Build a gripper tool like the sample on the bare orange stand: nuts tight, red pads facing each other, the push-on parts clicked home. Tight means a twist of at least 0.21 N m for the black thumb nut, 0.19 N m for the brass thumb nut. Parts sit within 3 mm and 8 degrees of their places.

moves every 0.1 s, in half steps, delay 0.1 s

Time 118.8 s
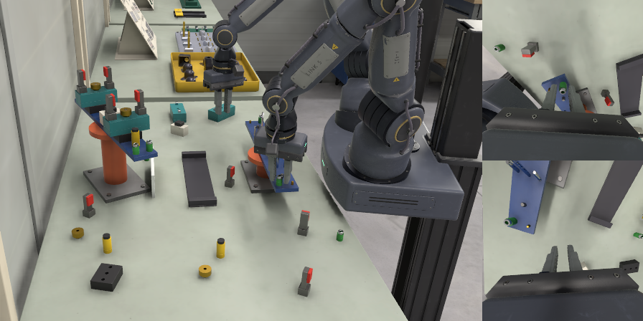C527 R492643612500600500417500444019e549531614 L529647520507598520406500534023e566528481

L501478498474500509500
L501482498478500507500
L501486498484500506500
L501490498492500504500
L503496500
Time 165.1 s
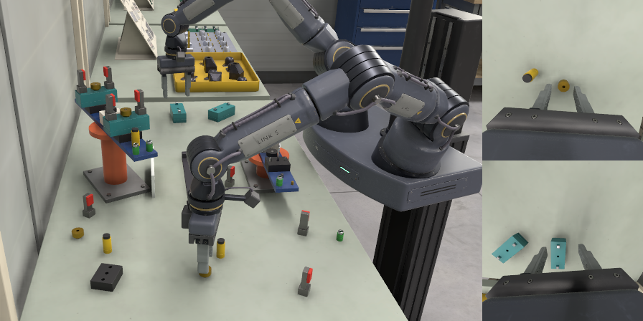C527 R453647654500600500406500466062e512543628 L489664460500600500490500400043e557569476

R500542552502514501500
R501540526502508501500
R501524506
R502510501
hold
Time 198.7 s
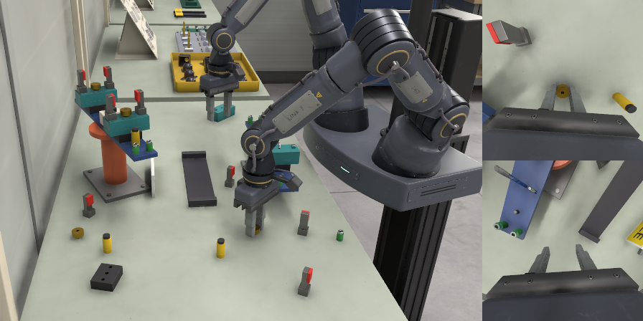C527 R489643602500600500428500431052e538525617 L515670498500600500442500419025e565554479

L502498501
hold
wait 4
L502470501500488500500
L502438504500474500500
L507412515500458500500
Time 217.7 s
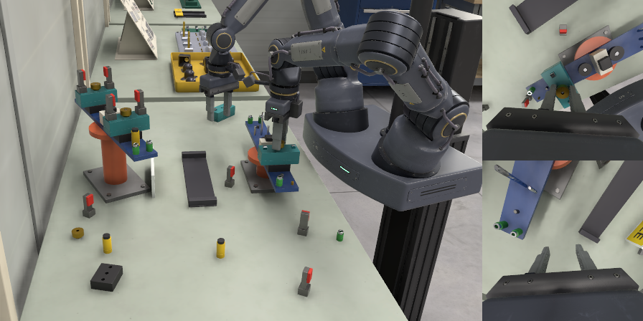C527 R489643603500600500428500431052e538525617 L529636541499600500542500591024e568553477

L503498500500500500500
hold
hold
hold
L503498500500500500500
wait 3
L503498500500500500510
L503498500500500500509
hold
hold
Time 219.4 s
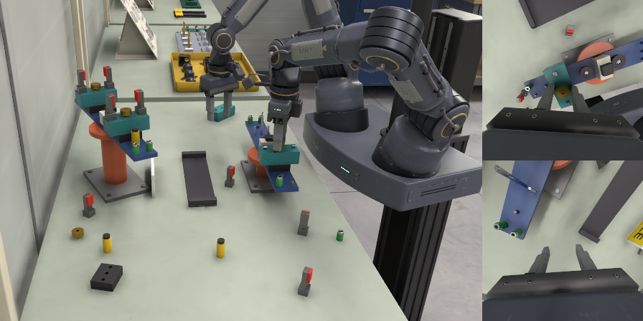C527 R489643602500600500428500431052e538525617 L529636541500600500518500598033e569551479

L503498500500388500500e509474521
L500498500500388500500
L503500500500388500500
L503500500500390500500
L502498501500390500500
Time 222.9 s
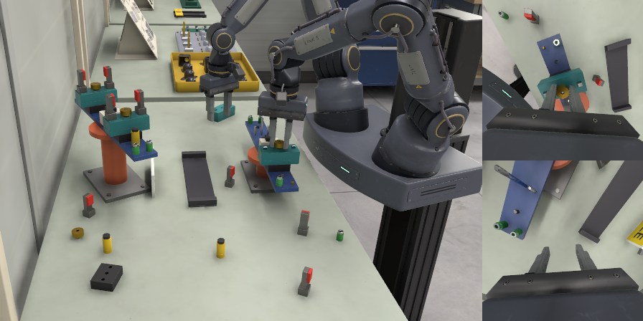C527 R489643602500600500428500431052e538525617 L529636541500600500406500533023e573539488

L504500501500608500500
L504500501500608500500
L504500501500610500500
L504500501500610500500
L506500499500606500500e485536477
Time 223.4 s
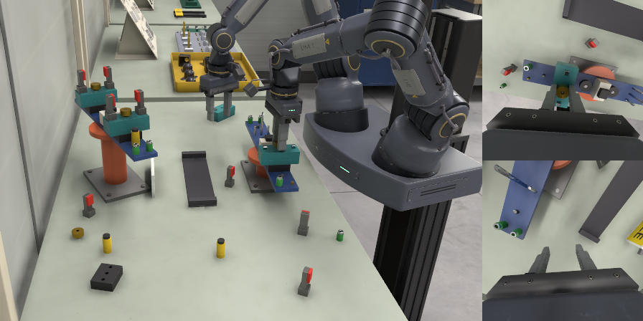C527 R489643602500600500428500431052e538524617 L529636541500600500479500598023e570547481

L506500499500580500500
L506500499500538500500
hold
hold
L503498500500500500500
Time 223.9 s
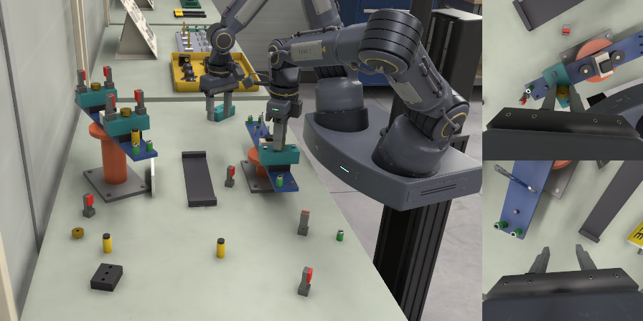C527 R489643603500600500428500431052e538524617 L529636541500600500535500594023e568552478

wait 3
L503498500500498500510
hold
L503498500500500500500
hold
L502500501500494500500
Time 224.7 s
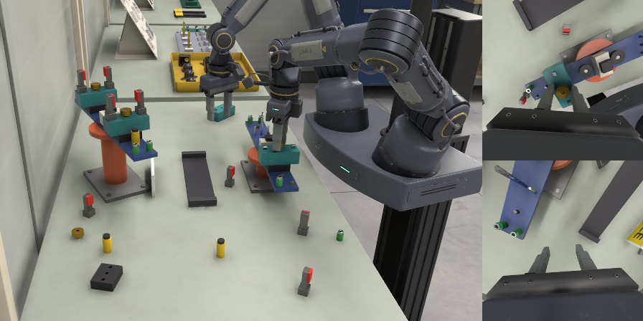C527 R489643602500600500428500431052e538524616 L529636541500600500535500594033e568552478

L503500500500458500500
L503500500500416500500
L504500501500392500500
L504498501500388500500
L503498500500388500500e510472524
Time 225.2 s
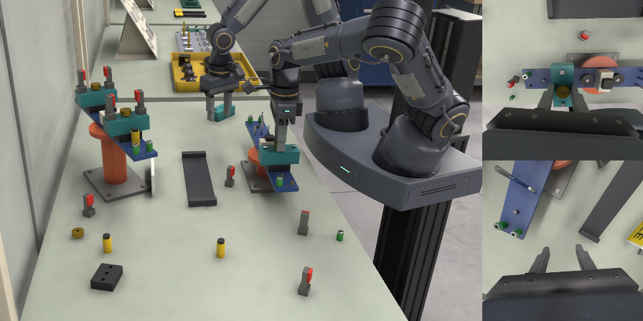C527 R489643602500600500428500431052e538524616 L529636541500600500483500599033e570547481

L500498500500388500500
L500498500500388500500
L502498501500390500500
L503498500500390500500
L503498500500388500500e509480526
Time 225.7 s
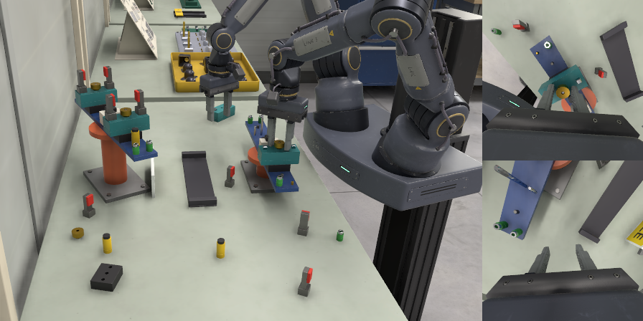C527 R489643602500600500428500431052e537524616 L529636541500600500406500535033e573539488

L502498501500388500500
L502500501500390500500
L503498500500388500500
L503498500500390500500
L503498500500390500500
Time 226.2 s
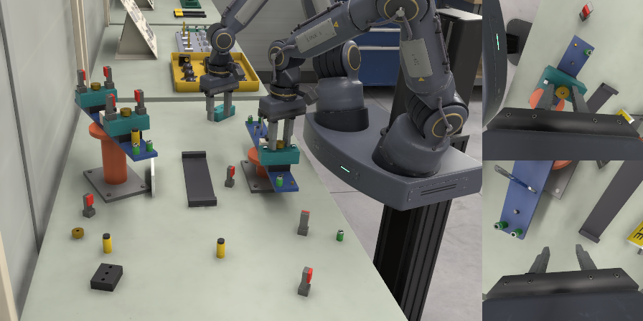C527 R489643602500600500428500431052e537524616 L529636541500600500424500436033e576533496

L502500501500390500500
L503500500500390500500e505490523
L502498501500388500500
L503498500500390500500
L503498500500396500467
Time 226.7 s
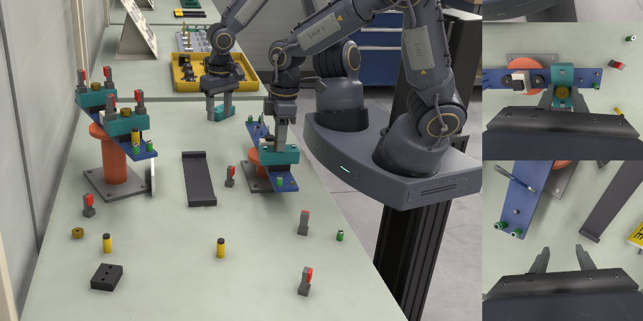C527 R489643602500600500428500431052e537524616 L529636541500600500518500402033e578529504

L503500500500430500500
hold
L503498500500496500500
L503498500
hold
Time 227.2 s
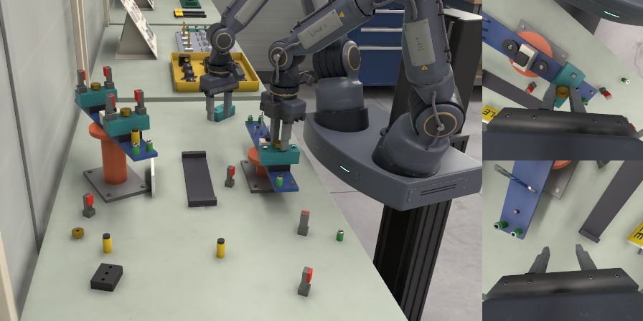C527 R489643603500600500428500431052e537524616 L529636541500600500564500423024e580527508

L503498500500506500500
L503498500500544500500
L503498500500588500500
L503498500500608500500
L503498500500612500500
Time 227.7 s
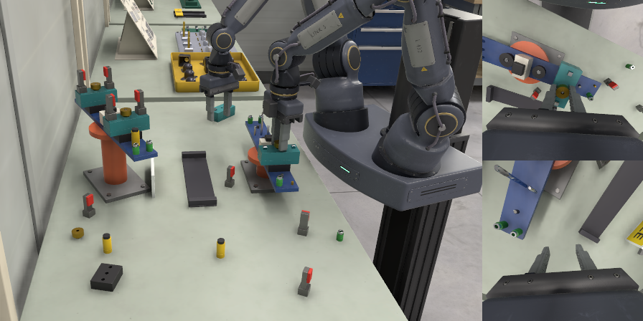C527 R489643602500600500428500431052e537524616 L529636541500600500535500407024e579528505

L503498500500616500500
L503498500500614500500e488520465
L503498500500612500500
L503498500500612500500
L503498500500610500500
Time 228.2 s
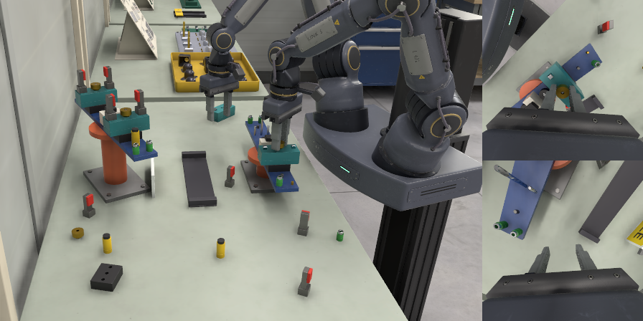C527 R489643602500600500428500431052e538524616 L529636541500600500435500424024e576533497

L503498500500612500500
L503498500500614500500
L503498500500614500500e486528468
L503498500500612500500
L504498501500612500500
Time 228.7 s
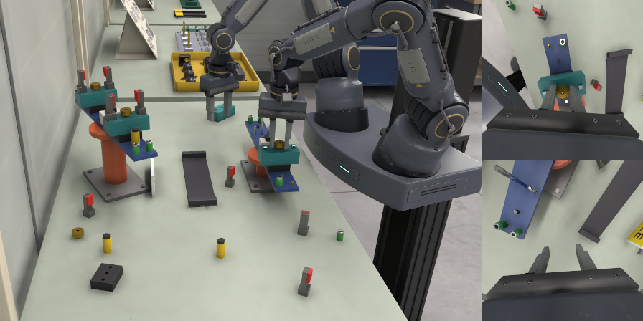C527 R489643602500600500428500431052e538524616 L529636541500600500402500520024e573539489

L504498501500614500500
L504498501500612500500
L504498501500614500500e485536470
L504498501500612500500
L506500499500614500500
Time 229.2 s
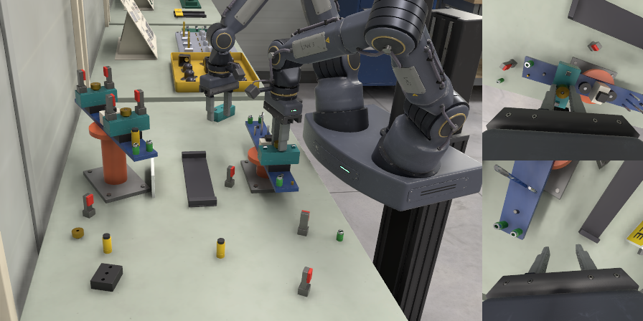C527 R489643602500600500428500431052e538524616 L529636541500600500470500595024e570547482

L506500499500610500500
L504498498500570497500
hold
L504498498500504500500
hold
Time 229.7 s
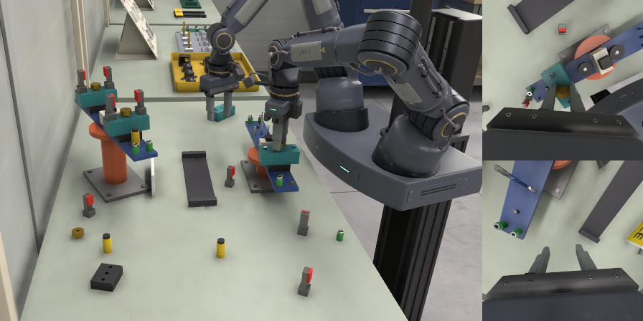C527 R489643603500600500428500431052e538524616 L529636541500600500543500590024e567553477

hold
L503498500500500500500
hold
hold
hold
L503498500500498500510
L503498500500500500509
L503498500500500500500
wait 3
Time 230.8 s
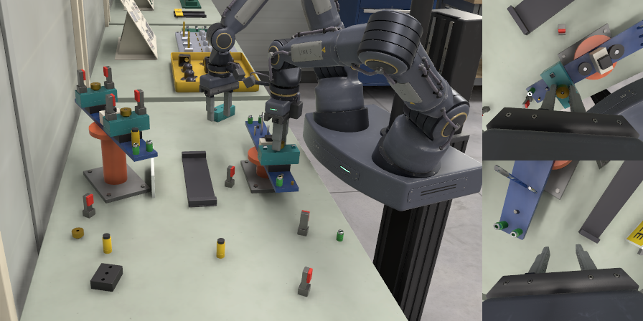C527 R489643602500600500428500431052e537524616 L529636541500600500544500590024e568553477

hold
hold
L502500501500498500500
L503500500500466500500
L503500500500420500500
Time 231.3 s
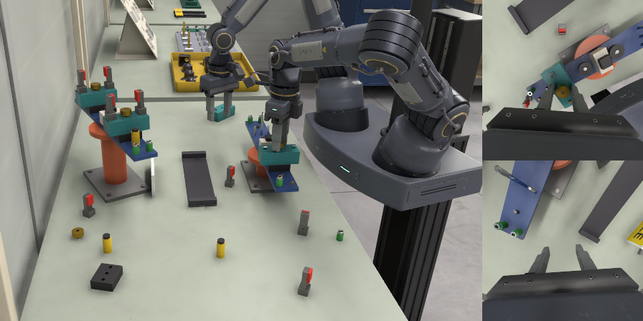C527 R489643602500600500428500431052e537524616 L529636541500600500543500590033e568553477

L504498501500396500500
L502498501500388500500
L502498501500390500500e509474521
L503498500500390500500
L503498500500390500500
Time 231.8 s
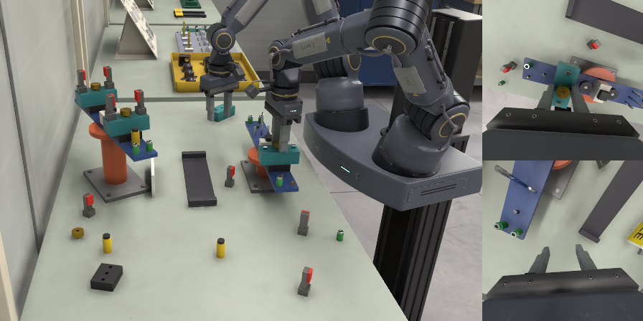C527 R489643602500600500428500431052e537524616 L529636541500600500455500589033e571545483

L503498500500388500500
L502498501500388500500
L502498501500388500500
L500498500500390500500
L501500498500392500500e508484523
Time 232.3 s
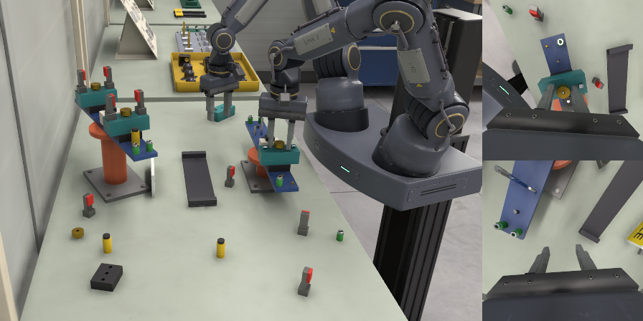C527 R489643602500600500428500431052e537524616 L529636541500600500400500505033e574537491

L503500500500388500500
L503498500500390500500
L502498501500390500500
L502498501500388500500
L503498500500388500500
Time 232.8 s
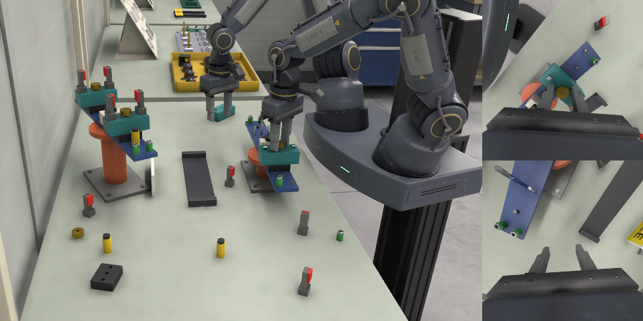C527 R489643602500600500428500431052e538524616 L529636541500600500445500417033e577532499

L503498500500390500500
L503498500500388500500e505488523
L503500500500390500467
L502500501500424500500
L502498501500470500500
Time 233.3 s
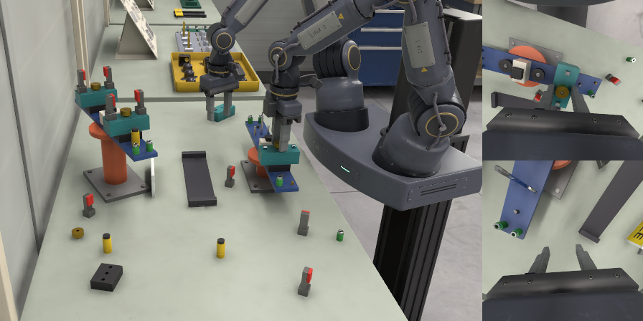C527 R489643602500600500428500431052e537524616 L529636541500600500545500411033e579528506

hold
hold
hold
hold
L503500500500530500500
L503500500500574500500
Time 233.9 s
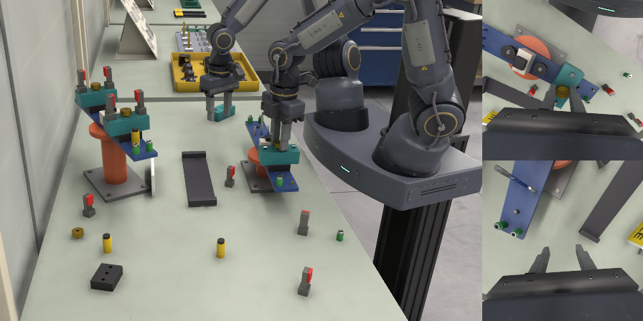C527 R489643602500600500428500431052e537524616 L529636541500600500557500418025e579527507

L503500500500600500500
L503500500500606500500
L503500500500604500500
L503500500500604500500
L503500500500606500500
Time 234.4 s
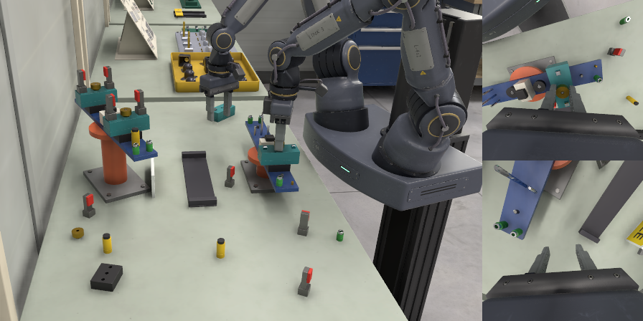C527 R489643602500600500428500431052e537524616 L529636541500600500475500403025e577530501

L503500500500604500500e489522467
L503500500500606500500
L503500500500606500500
L503500500500604500500
L503500500500604500500
